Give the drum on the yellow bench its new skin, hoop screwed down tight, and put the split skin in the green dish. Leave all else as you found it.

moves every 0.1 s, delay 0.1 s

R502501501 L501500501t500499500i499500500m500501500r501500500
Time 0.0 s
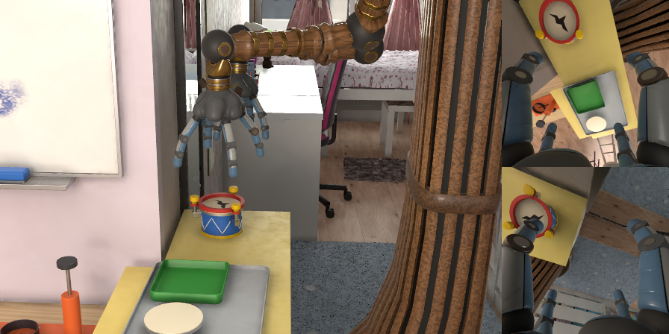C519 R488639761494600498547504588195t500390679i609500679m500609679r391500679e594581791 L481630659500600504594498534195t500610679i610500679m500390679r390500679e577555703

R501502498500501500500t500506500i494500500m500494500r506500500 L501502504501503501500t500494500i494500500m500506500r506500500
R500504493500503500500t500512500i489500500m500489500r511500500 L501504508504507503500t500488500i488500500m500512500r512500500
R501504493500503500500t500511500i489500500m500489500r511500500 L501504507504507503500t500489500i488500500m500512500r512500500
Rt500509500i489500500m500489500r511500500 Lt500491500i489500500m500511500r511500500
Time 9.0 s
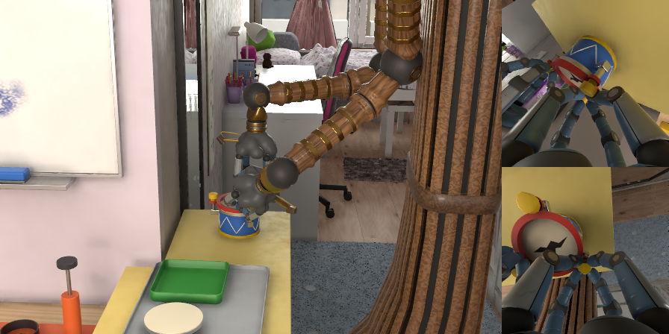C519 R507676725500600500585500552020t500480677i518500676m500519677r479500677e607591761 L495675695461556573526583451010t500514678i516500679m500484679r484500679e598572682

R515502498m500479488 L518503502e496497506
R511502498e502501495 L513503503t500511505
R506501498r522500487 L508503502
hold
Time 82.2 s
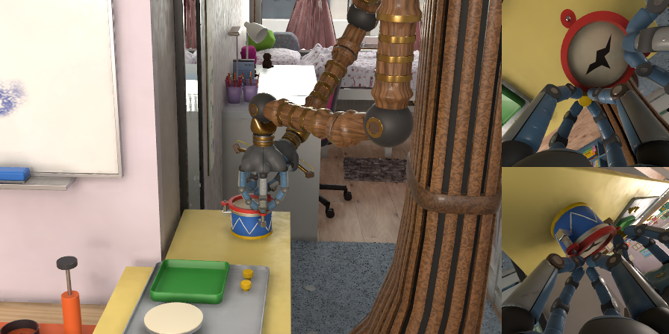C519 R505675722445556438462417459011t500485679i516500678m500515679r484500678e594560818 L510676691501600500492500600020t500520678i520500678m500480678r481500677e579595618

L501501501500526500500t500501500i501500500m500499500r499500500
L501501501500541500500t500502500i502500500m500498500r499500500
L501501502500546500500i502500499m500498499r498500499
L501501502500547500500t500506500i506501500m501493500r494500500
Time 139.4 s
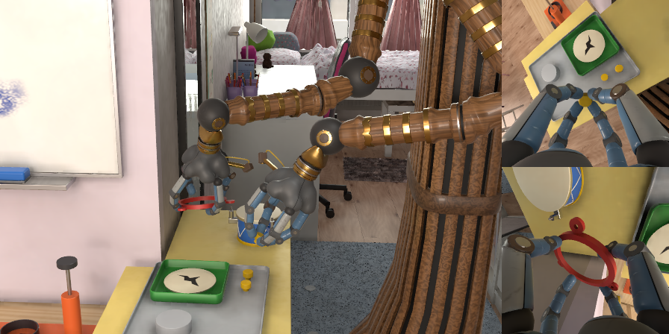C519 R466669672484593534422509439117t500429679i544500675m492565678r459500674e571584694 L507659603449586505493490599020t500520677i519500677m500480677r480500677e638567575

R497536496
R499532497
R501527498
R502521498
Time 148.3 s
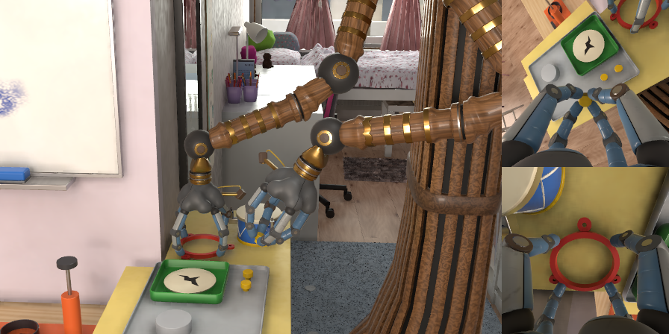C519 R467695674500600500429500430130t500424679i574500679m500573679r425500679e562584698 L507659603449586505493490599020t500519677i520500677m500480677r480500677e638567575

R502470501e507497490
R502466501e507497489
R502464501499503499500e505497489
R503464502500507499500e504496489
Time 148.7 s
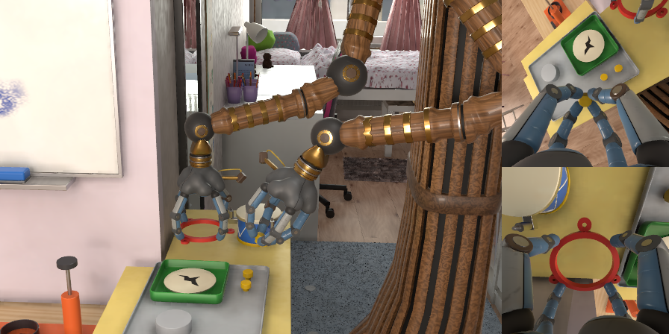C519 R467681674500600500428500430130t500424679i574500679m500573679r424500679e567585699 L507660603449586505493490599020t500519677i520500677m500480677r480500677e638567575

R506465504500514499500e506497489
R512468507500519499500e510498491
R521477512500522499500e517503499
R528486517500522499500e521507510
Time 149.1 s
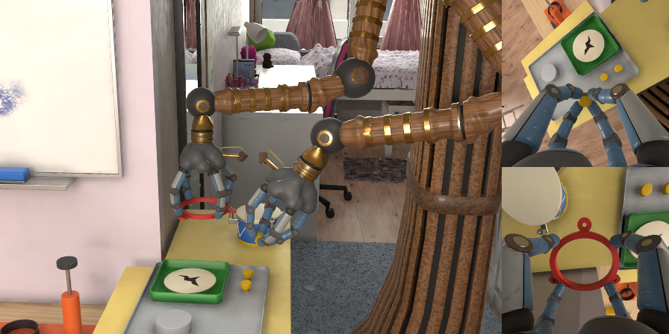C519 R470666676499600500415499448130t500424679i574500679m500573679r424500679e575588701 L507660603449586505493490599020t500519677i520500677m500480677r480500677e638567575

R531495519500521499500e520510524
R531501519500520499500e515511538
R530503519500518499500e509510547
R528503518499517499500e503506549
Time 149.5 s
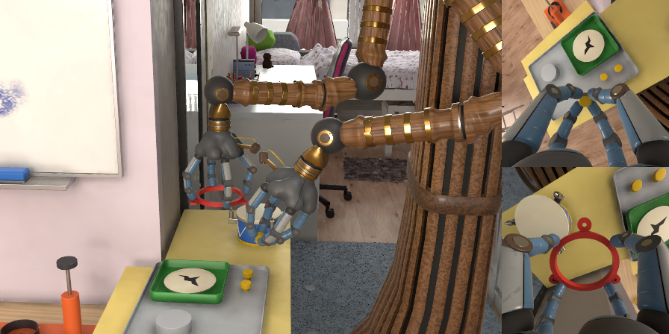C519 R482663683499600500403499477130t500424679i574500679m500573679r424500679e582594725 L507659603449586505493490599020t500519677i520500677m500480677r480500677e638567575

R527503518499517499500e500502546
R529503519499518499500e502500541
R532503520498520499500e507498534
R533505520498521499500e512498525
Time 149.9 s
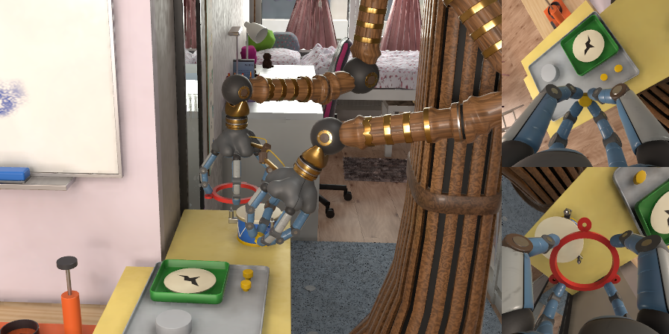C519 R494663690499600501400499504130t500424679i574500679m500573679r424500679e584593753 L507660603449586505493490599020t500519677i520500677m500480677r480500677e638567575

R532509520499521499500e512497520
R524516515499515499500e506499510
R515521509499508499500e501501498
R507520505e498503488
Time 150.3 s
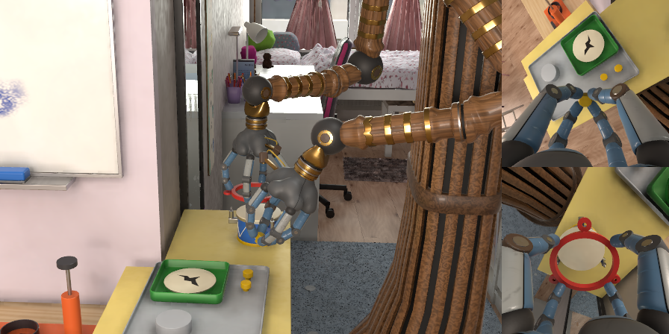C519 R505668697499600500404499529130t500424679i574500679m500573679r424500679e589591765 L507660603449586505493490599020t500519677i520500677m500480677r480500677e638567575

R502515502e496503484
R501512502500500499500e495503483
R501510501
hold
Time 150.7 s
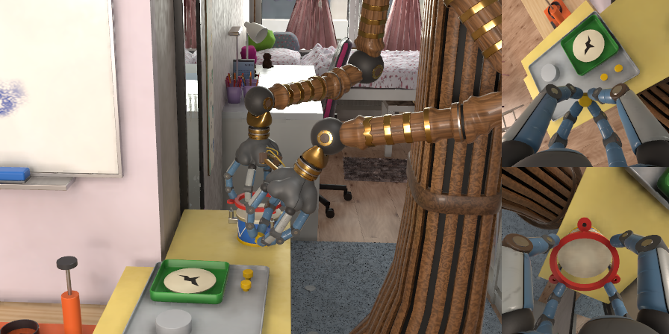C519 R506674697500600500405500531130t500424679i574500679m500573679r424500679e589591764 L507660603449586505493490599020t500519677i520500677m500480677r480500677e638567575

R501502501
R501501502
hold
R501501501 L502501502
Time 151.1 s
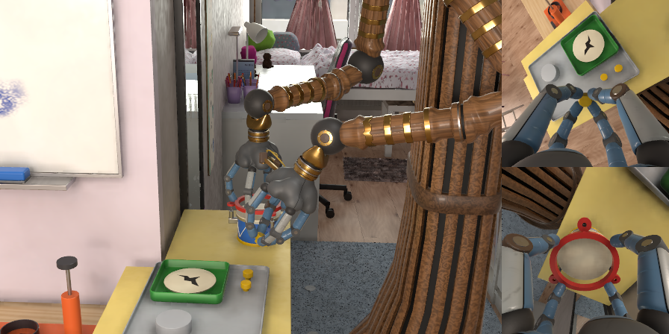C519 R506675697500600500405500531130t500424679i574500679m500573679r424500679e589591764 L507660603449586505493490599020t500519677i520500677m500480677r480500677e638567575

hold
Ri491499500m499487499r513501500
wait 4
R500501501
hold
hold
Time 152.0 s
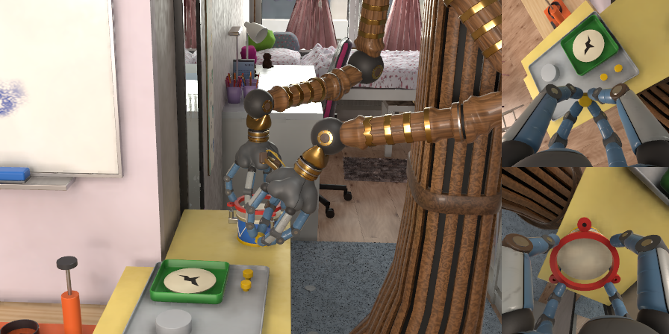C519 R506675697500600500405500531130t500424679i574500679m500573679r425500679e589591764 L507660603449586505493490599020t500519677i520500677m500480677r480500677e638567575

hold
R501502500
R502502499
R502502499
R501503500
R501504501
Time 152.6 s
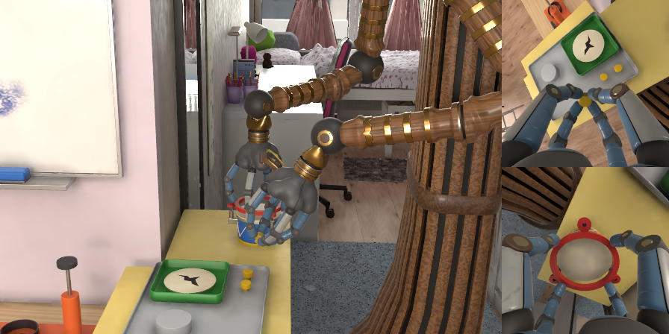C519 R506675697500600500405500531130t500424679i574500679m500573679r425500679e589592763 L507660603449586505493490599020t500519677i520500677m500480677r480500677e638567575

R501505501
R501505501
R501504501
R501504501
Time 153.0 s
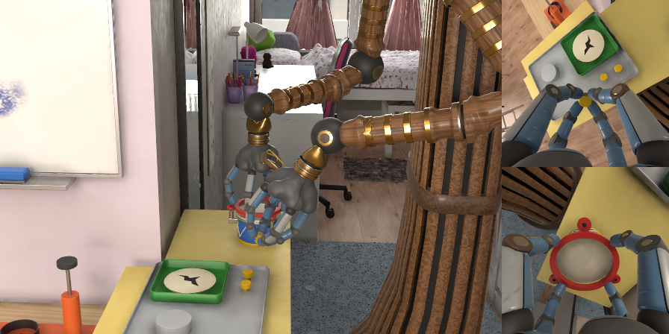C519 R506677697500600500405500531130t500424679i574500679m500573679r425500679e589592763 L507660603449586505493490599020t500519677i520500677m500480677r480500677e638567575

R501503501i492500500m498487499r513500499
R501502501
hold
hold
R501503501
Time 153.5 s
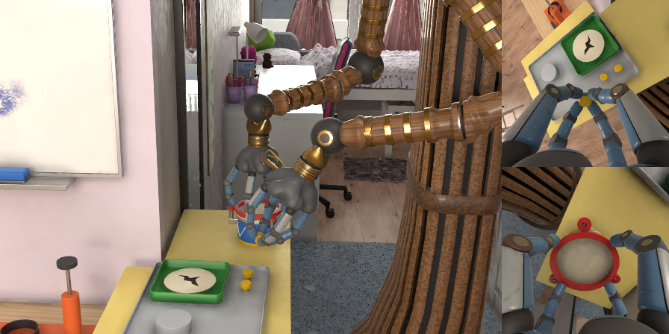C519 R506678697500600500405500531130t500424679i574500679m500573679r425500679e589592763 L507660603449586505493490599020t500519677i520500677m500480677r480500677e638567575

R501504501
R501504501
R501503501t500506500i494500500m498491499r509500500
Rt500502500i498500500m499497500r503500500
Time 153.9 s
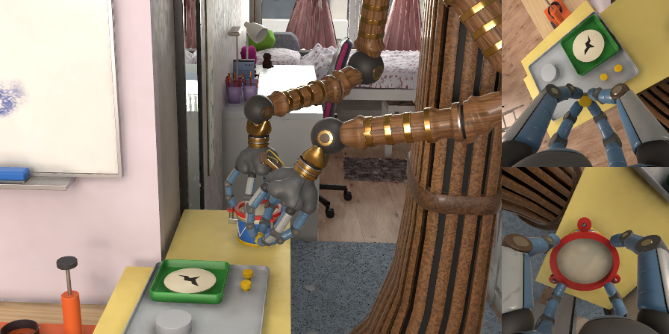C519 R506679697500600500405500531130t500424679i574500679m500573679r425500679e589592763 L507660603449586505493490599020t500519677i520500677m500480677r480500677e638567575

R501502501t500499500i501500500m500501500r499500500
Rt500499500i501500500m500501500r499500500
Rt500498500i502500500m500502500r498500500
Rt500498500i503500500m500502500r498500500
Rt500495500i506500500m500507500r494500500
Rt500491500i511500500m500512500r490500500
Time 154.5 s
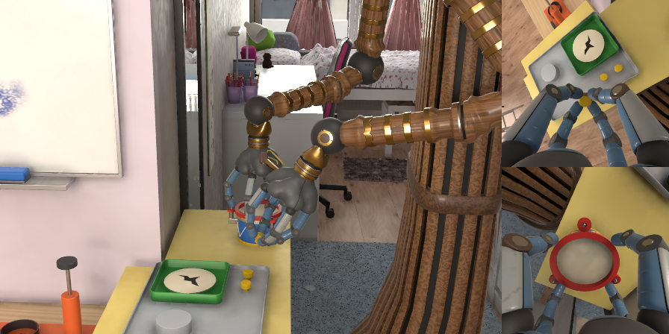C519 R506679697500600500405500531137t500420679i578500679m500577679r421500679e589592763 L507660603449586505493490599020t500519677i520500677m500480677r480500677e638567575

Ri509500500m500510500r492500500
hold
hold
hold
hold
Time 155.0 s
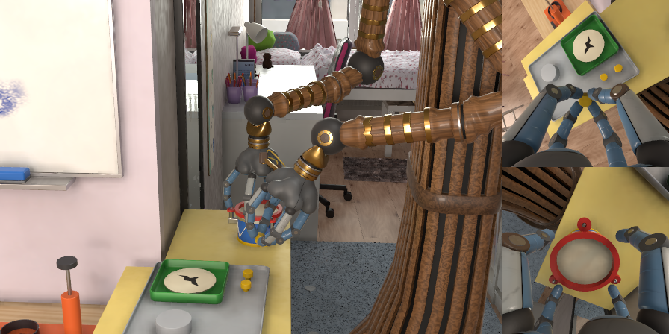C519 R506679697500600500405500531155t500413679i587500679m500587679r413500679e589592763 L507660603449586505493490599020t500519677i520500677m500480677r480500677e638567575

hold
hold
R501500501
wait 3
R501493501 L502501503
R501486501t500507500i498500500m500498500r502500500 L502501505
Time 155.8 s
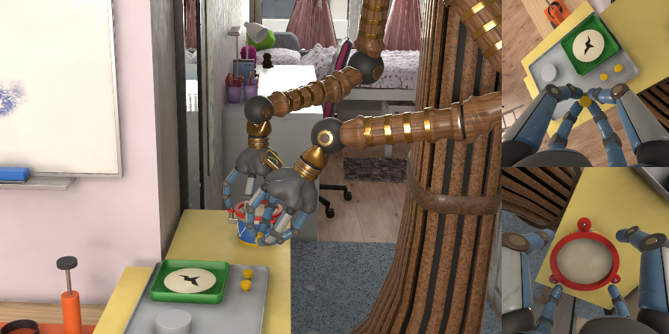C519 R506679697500600500405500531155t500413679i587500679m500587679r413500679e589592763 L507660603449586505493490599020t500519677i520500677m500480677r480500677e638567575

R501483501499498501500t500513500i492500500m500492500r508500500 L502501507499500499500
R501483502498496502500t500514500i488500500m500489500r511500500e496501498 L502501508499500498500
R501485503496494504500t500508500i488500500m500489500r512500500 L502501509
R502488504494491506500i488500500m500488500r512500500 L502501510500500498500
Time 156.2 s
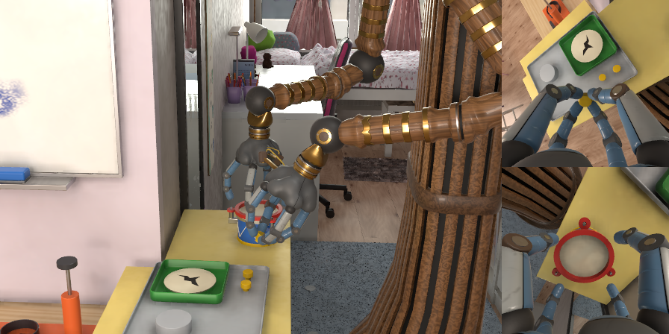C519 R506671697498600498404498527133t500426679i578500679m500579679r421500679e590590769 L507660606451587504493491599020t500519677i520500677m500480677r480500677e637568576

R503489504493489507500t500501500i488500500m500488500r512500500 L503501513500500497500
R503490505493489508500t500503500i488500500m500488500r512500500 L504501517500500497500
R503491506494489508500t500507500i488500500m500488500r512500500 L504501521500500496500e492504497
R504491508494489508500t500511500i488500500m500488500r512500500 L503501523499500495500e489506498
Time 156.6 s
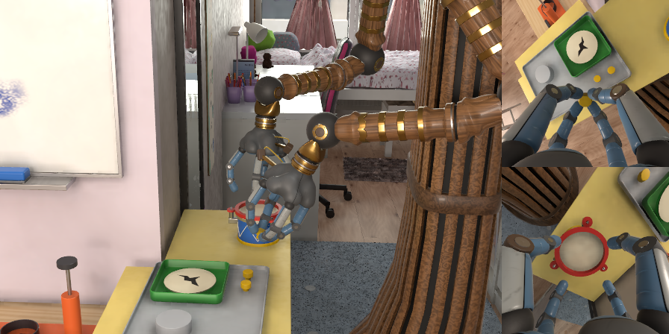C519 R506666698488598487401489512117t500429679i564500679m500565679r435500679e593585782 L508660611454589504492491599020t500519677i520500677m500480677r480500677e635571579

R505492509494488508500t500512500i488500500m500488500r512500500 L503501526499500494500e488508501
R504493510494489509500t500512500i488500500m500487500r512500500 L503501528500499494500e488509503
R505494511494489509500t500512500i488500500m500487500r513500500 L503501530500499494500
R506496512495489509500t500512500i488500500m500487500r513500500 L504501532499500493500
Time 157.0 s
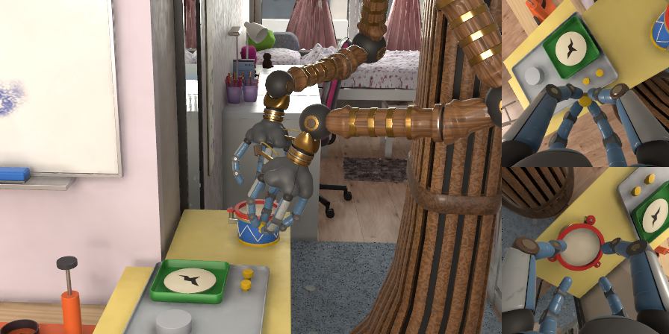C519 R508661701479595477403477496088t500443679i550500679m500550679r450500679e597578796 L509660622461592504491492599020t500519677i520500677m500480677r480500677e629576583

R506497512495489510500t500513500i487500500m500487500r513500500e501486520 L504501539499500492500e481514511
R506498512495490510500t500513500i487500500m500487500r513500500e501486520 L505501547500499490500e475517514
R506499513495490510500t500513500i487500500m500487500r513500500 L505501550500499489500e472518518
R506500513495490510500t500513500i487500500m500487500r513500500 L504501550499499489500e471517520
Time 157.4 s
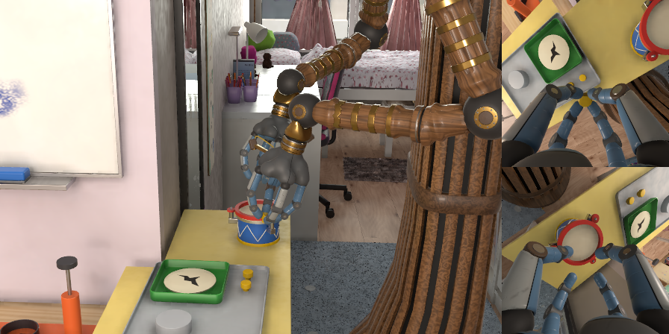C519 R509659705469589467409462483056t500459679i535500679m500535680r465500679e599569809 L512660640473596503489494599020t500519677i520500677m500480677r480500677e618584591

R506500513496490511500t500513499i487500499m500486499r514500499 L504500550499499489500e469516522
R507501513496490511500t500513499i486500499m500486499r514500499 L505501550499499489500e469514522
R506503513497490511500t500512500i494500499m500493499r507500499 L505502549499499489500
R505505512497491512500t500510501i494500500m500494500r506500500 L504503549500499489500
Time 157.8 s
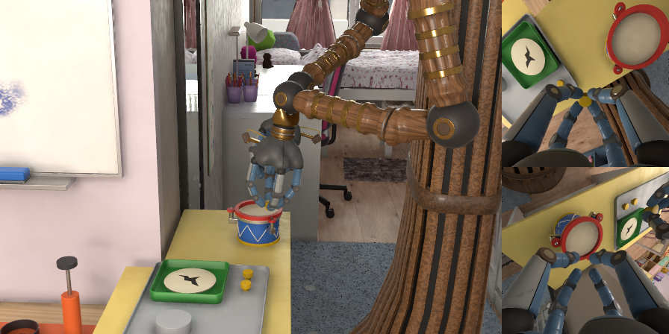C519 R511659710461582457420447472024t500476679i520500679m500520679r480500679e601560818 L514660661488599500487498599020t500519677i520500677m500480677r480500677e602591602

R503509510497492512500t500501499i495500498m500495498r505500498 L504510543500499491500
R502512507497491512500t500506496i485500494m500486494r514500494 L504518535500500494500
R501513503497491512500t500503499i498500499m500497499r503500499 L503520522
R500513500498492512500t500509497i493500495m500492495r508500495 L502517509501500499500
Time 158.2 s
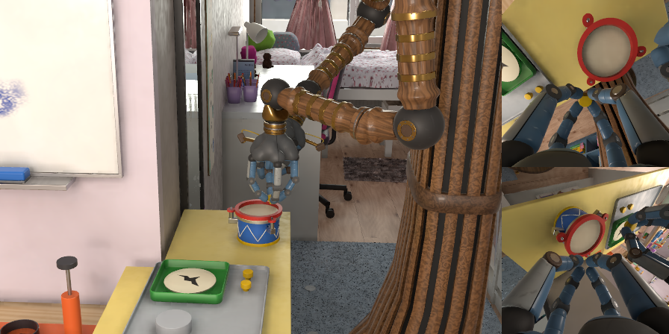C519 R512662713454572448435433464008t500483677i511499676m500511677r489499676e602557820 L515665678499600499486501599020t500519677i520500677m500480677r480500677e591594611

R498512498498493513500t500513494i486501491m500485490r515501490 L502511503
R498512497498493513500t500499502i503501503m500504502r496501502 Lt501485491i478498487m500523486r523499486
R499513497499493513500t500498501i502501502m500501501r498501501
R498514498499494512500t500497502i505501503m500505503r495500503
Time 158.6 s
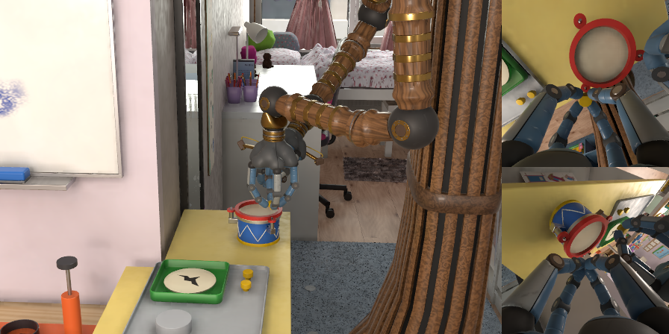C519 R510667712447561441453421460007t500486678i512500677m500512677r488500677e604561816 L516669679500600500486500599020t500519677i520500677m500480677r480500677e591594611

R498516499499497508500
R498516498
R499515498
R499513499
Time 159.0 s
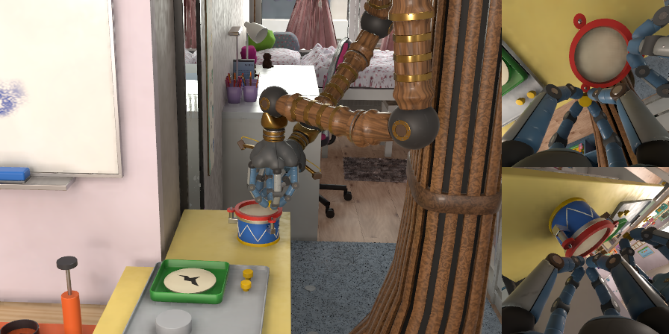C519 R509673710444555438463417459012t500484679i515500679m500515679r485500679e604566811 L516669679500600500486500599020t500519677i520500677m500480677r480500677e591594611

R500508500
hold
R501502501t500498501
Rt500497501
hold
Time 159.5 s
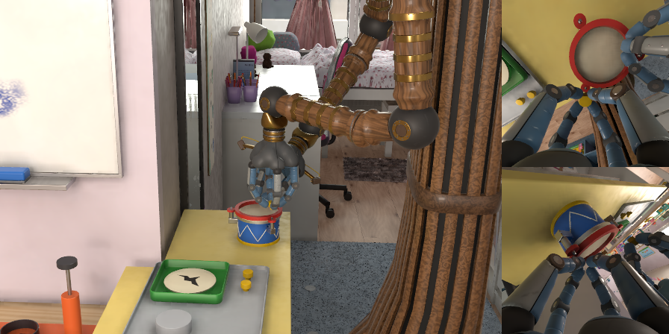C519 R509675710444556438463417459010t500486678i516500679m500516679r485500679e604567810 L516669679500600500486500599020t500519677i520500677m500480677r480500677e591594611

Rt500496502
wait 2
Rt500495502
hold
Rt500495503 L500501501
Rt500495503
Rt500494503
hold
Rt500494503
L501502501
L501508502
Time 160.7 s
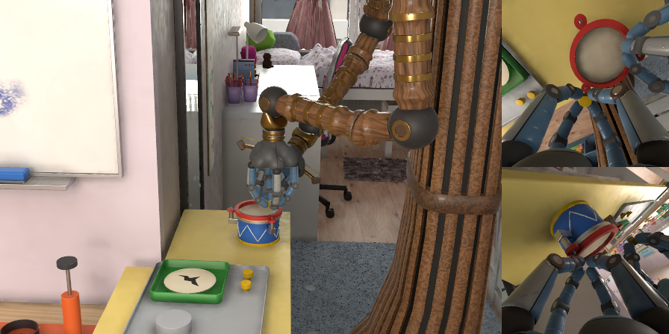C519 R509675710444555438463417459011t500485678i516500679m500516679r485500679e604567810 L515669679500600500486500599020t500519677i520500677m500480677r480500677e591594611

Rt500493503 L500514503
L500514503
L501512502
L501509501
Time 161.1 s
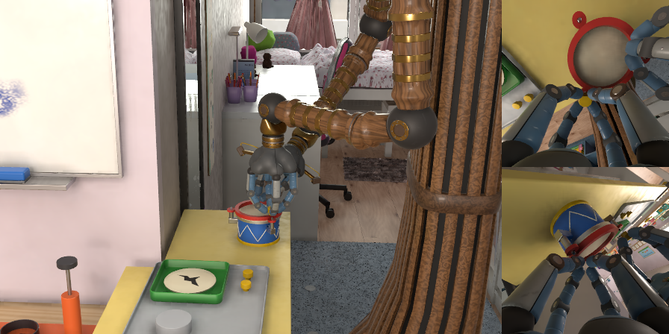C519 R509675710444555438463417459011t500485678i516500679m500516679r485500679e604567810 L515674679500600500486500599020t500519677i520500677m500480677r480500677e590594611

Rt500493503 L501507501
L501504501
Rt500493503
Rt500492503
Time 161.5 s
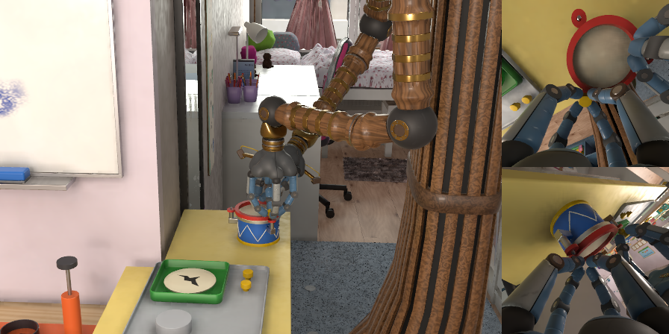C519 R509675710444555438463417459011t500485678i516500679m500516679r485500679e604567810 L515676679500600500486500599019t500519677i520500677m500480677r480500677e590594611

hold
Rt500492504 L501503501500503500500
L501503501500521500500
L501503502499540500500
L502503501499549500500
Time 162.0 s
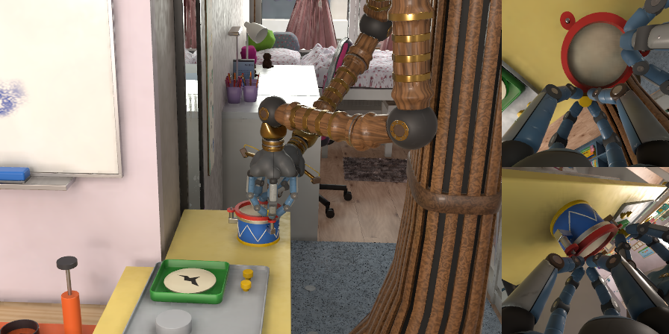C519 R509675710444555438463417459011t500485679i516500679m500516679r485500679e604567810 L515676679500600500517500599020t500519677i520500677m500480677r480500677e589594611

R501503501 L501503501500550500500
L501501501500549500500t501486492m499524485
L501501501500548500500e500499488
L501501501500548500500
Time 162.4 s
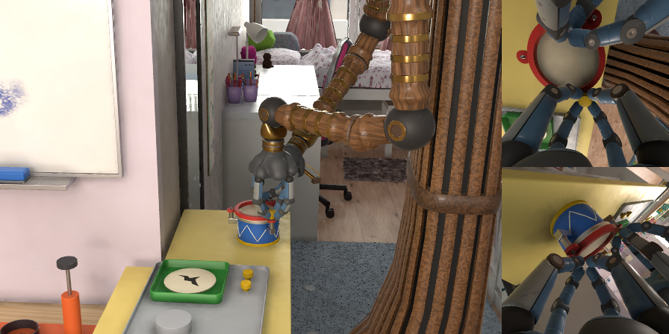C519 R509675710444555438463417459011t500485679i516500679m500516679r485500679e604567810 L515676679500600500580500561020t500519677i520500677m500480677r480500677e587594609

Rt500492503 L501501501499548500500
L501501501499547500500
L501501501500547500500
Rt500492504 L501501501500547500500
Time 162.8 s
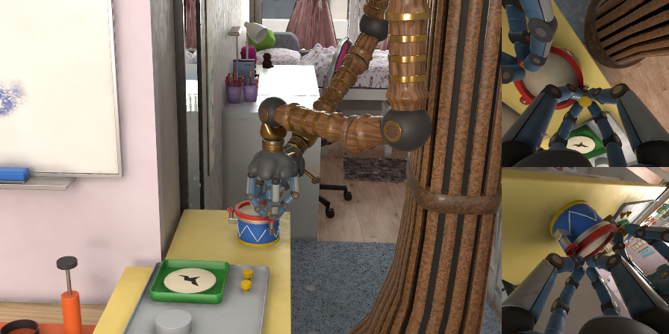C519 R509675710444555438463417459012t500484679i516500679m500516679r485500679e604567810 L515676679500600500600500492020t500519677i520500677m500480677r480500677e586594607

L501501501500547500500
L501501502500547500500
L500501501500547500500
L501501502500548500500
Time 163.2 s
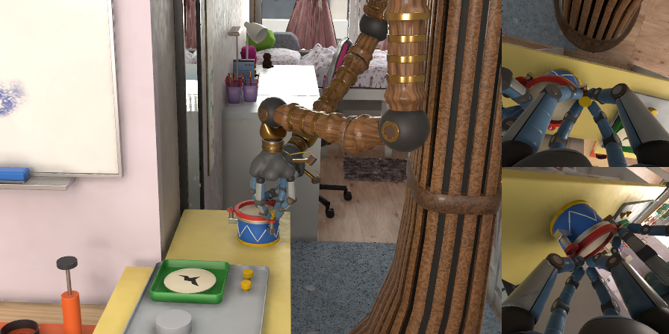C519 R509674710444555438463417459012t500484679i516500679m500516679r485500679e604567810 L515676679500600500570500428020t500519677i520500677m500480677r480500677e584594606

L501501502500548501500e499499486
L501501502500548501500
L501501501500549500500
L500501501500550500500
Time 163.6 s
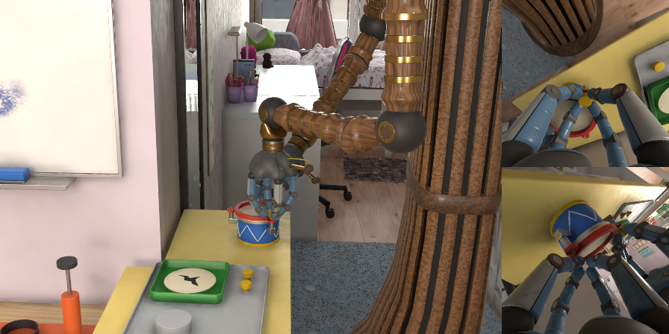C519 R509674710444555438463417459012t500484679i516500679m500516679r485500679e604567810 L515676679500600500503500400020t500519677i520500677m499480677r480500677e582594604

Rt500492503 L501501502500550500500
L501501502500549500500
L501502501500549500500
L501502501500550500500t501486492i478499487m501524485r523498486
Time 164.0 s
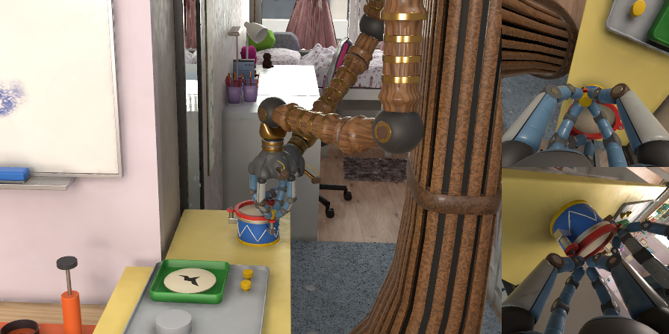C519 R509675710444555438463417459012t500484679i516500679m500516679r485500679e604567810 L515676679500600500433500426020t500519677i520500677m500480677r480500677e580594603

L501501501500550500500e496497483
L501501501500549500500
L501501501500549500500
L501501501500545500500t501490495i484499491m500518490r516499491
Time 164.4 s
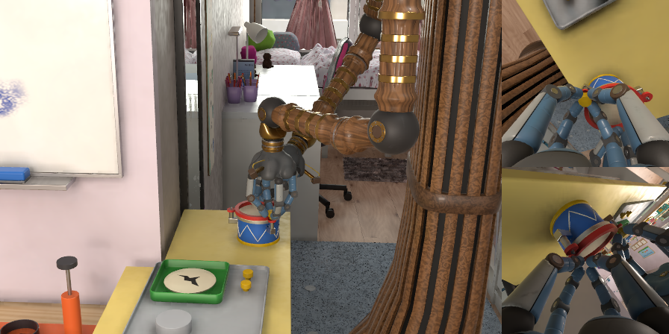C519 R509675710444555438463417459012t500484679i516500679m500516679r485500679e604567810 L515676679500600500400500492020t500519677i520500677m500480677r480500677e577594601

L501499501500526500500t500497499i495500498m500505498r505500498
L501498501500501500500t500501500i501500500m500499500r499500500
Rt500492504 L501499501500476500500t500501500i501500500m500499500r499500500
L501500501500458500500t500502499i502500499m500499499r499500499
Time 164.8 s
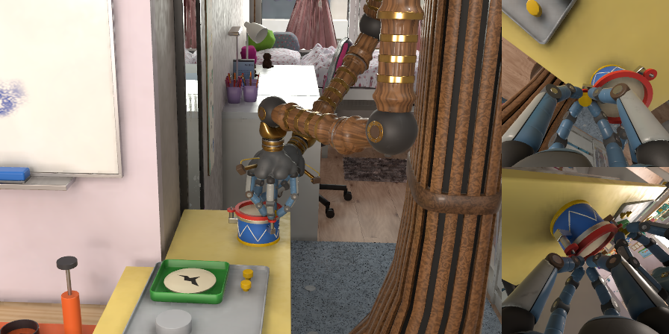C519 R509675710444555438463417459012t500484679i516500679m500516679r485500679e604567810 L515676679500600500400500499024t500521678i521500678m500478678r478499678e577594601

L501500501500451500500t500502499i502500499m500498499r498500499
L501501501500450500500t500506500i506499500m500494500r494500500
L500501501500451500500t500506501i506500501r494501501
L501501501500451500500t500505501i506500501m500495501r495501501
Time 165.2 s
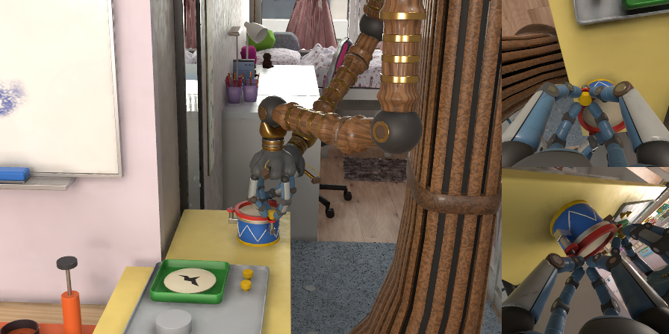C519 R509674710444555438463417459012t500484679i516500679m500516679r485500679e604567810 L515675679500600500428500431033t500526678i526500678m500473677r474499678e580594603

L501501501500451500500t500503501i503500501m500497501r497501501e507499492
L501501501500451500500
L501501501500451500500
L501501501500450500500i501500500
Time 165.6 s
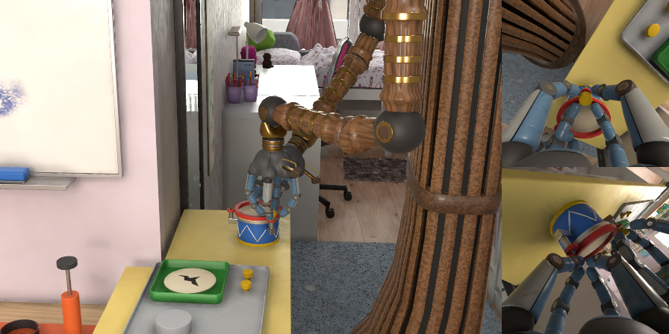C519 R509674710444555438463417459012t500484679i516500679m500516679r485500679e604567810 L515675679500600501495501400039t500529678i529500679m500471678r471500679e582594604

L501501501500450499500
L501501501500451499500
L501501501500451500500
L501501501500451500500
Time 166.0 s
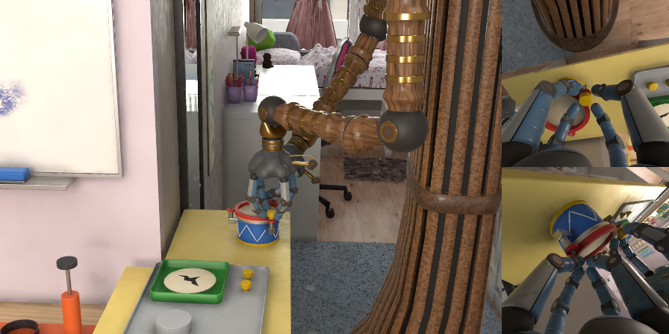C519 R509674710444555438463417459012t500484679i516500679m500516679r485500679e604567810 L515675679500600501565501424039t500529678i530500679m500471678r471500679e584594606

L501501501500451500500
Rt500492503 L501501502500451500500
L501501502500451500500e507499495
L501501501500451500500
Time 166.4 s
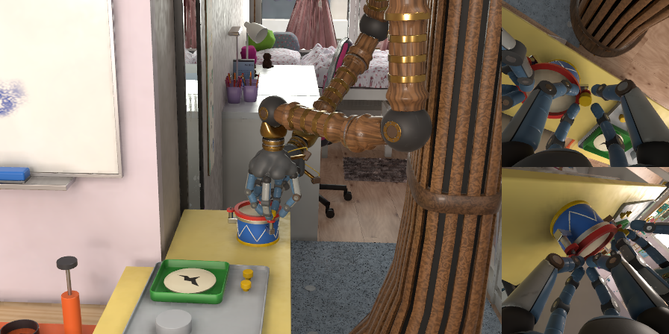C519 R509675710444555438463417459012t500484679i516500679m500516679r485500679e604567810 L515675679500600500599500489039t500529678i530500679m500471678r471500679e586594607

L501501501500451500500
L501501501500451500500
L501501501500451500500
Rt500493504 L501501501500451500500
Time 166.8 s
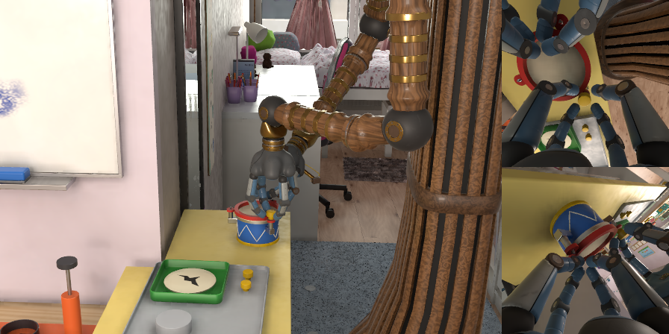C519 R509675710444555438463417459012t500484679i516500679m500516679r485500679e604567810 L515675679500600500580500560039t500529678i530500679m500471678r471500679e587594609

L501501501500451500500
L501501502500450500500t500499500i498500500m500501500r502500500
Rt500493503 L501501501500450500500t500493500i493500500m500507500r508500500
L501501501500452500500t500494500i495500500m500505500r505500500
